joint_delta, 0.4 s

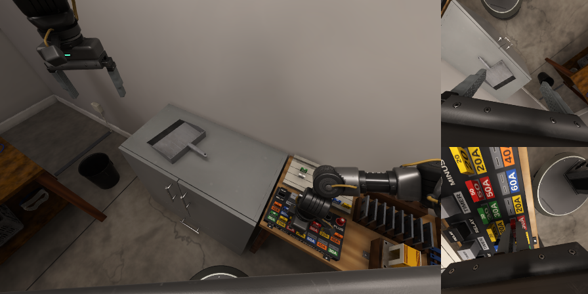R joints 52 46 -100 110 -61 -36 89, 332 -295 44, 0 0 -100, -84 55 1, 8. L joints 132 28 -129 93 -72 36 148, 552 288 508, 0 0 -100, 0 100 0, 110. Torso joints 917. Base. Camera 125 -4 806, 62 -3 -79, -5 -100 0

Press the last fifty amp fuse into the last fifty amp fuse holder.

R501501500503497499503515 L500501500501501499501500 B500500500
